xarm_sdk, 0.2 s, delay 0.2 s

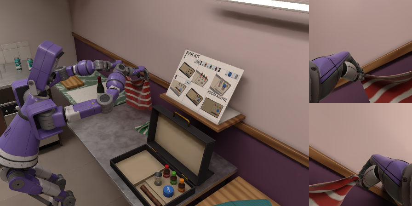R 776 -81 347, 58 -6 -81, 81 -8 58, 0, tips 14 37 124, 19 51 125, 4 50 126, -12 47 122. L 764 191 313, 62 -3 -78, -78 -11 -61, 0, tips 13 -41 126, 22 -51 126, 4 -50 127, -13 -47 122. Base. Camera -170 -1491 1077, 51 71 -48, 81 -59 0
right.set_servo_cartesian([776.1, -80.8, 346.8, 144.5, 0.1, 84.0])
right.set_gripper_position(0)
right.move_thumb(13.9, 36.8, 124.5)
right.move_index(18.6, 50.5, 125.0)
right.move_middle(4.5, 50.4, 126.2)
right.move_ring(-12.4, 46.8, 121.9)
left.set_servo_cartesian([763.5, 191.0, 312.8, -141.9, -5.2, -85.9])
left.set_gripper_position(0)
left.move_thumb(13.0, -41.1, 125.6)
left.move_index(21.7, -51.1, 125.9)
left.move_middle(4.0, -50.1, 126.7)
left.move_ring(-12.8, -47.2, 121.9)
base.move(0.0, 0.0, 0.0)

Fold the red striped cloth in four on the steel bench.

right.set_servo_cartesian([787.0, -78.8, 331.2, 145.1, -0.3, 89.8])
right.move_thumb(17.5, 60.0, 115.1)
right.move_index(19.3, 38.1, 119.6)
right.move_middle(4.6, 42.8, 121.5)
left.set_servo_cartesian([786.4, 215.7, 330.0, -144.6, 0.0, -89.9])
left.move_thumb(17.4, -67.4, 115.1)
left.move_index(19.3, -34.5, 119.2)
left.move_middle(4.8, -41.1, 122.0)
left.move_ring(-12.8, -47.5, 121.9)
base.move(0.2, 0.0, 0.0)
